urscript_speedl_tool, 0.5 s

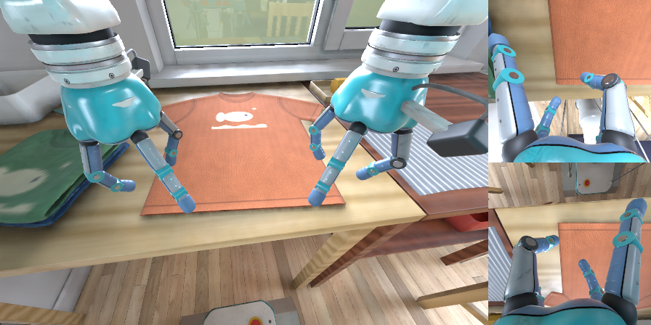R 142 180 181, 0 100 -1, -75 0 66, 46, tips 0 -29 123, 92 0 112, 0 30 123, -91 0 113. L -133 183 166, 0 100 -1, 66 1 75, 47, tips 0 30 123, 94 0 110, 0 -30 123, -94 0 110. Base. Head -8 45. Camera 255, 0 71 71, 100 0 0

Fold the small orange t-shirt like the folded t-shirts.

speedl(in_tool([0.001, 0.004, 0.059, 0.00, 0.00, 0.00]), a=5) # right
rq_move(162) # right
set_thumb([0.000, 0.000, 0.000]) # right
set_index([0.000, 0.000, 0.000]) # right
set_middle([0.000, 0.000, 0.000]) # right
set_ring([0.000, 0.000, 0.000]) # right
speedl(in_tool([0.001, -0.006, 0.058, 0.00, 0.00, 0.00]), a=5) # left
rq_move(160) # left
set_thumb([0.000, 0.000, 0.000]) # left
set_index([0.000, 0.000, 0.000]) # left
set_middle([0.000, 0.000, 0.000]) # left
set_ring([0.000, 0.000, 0.000]) # left
set_base([0.000, 0.000, 0.000])
set_head([0.00, 0.00])
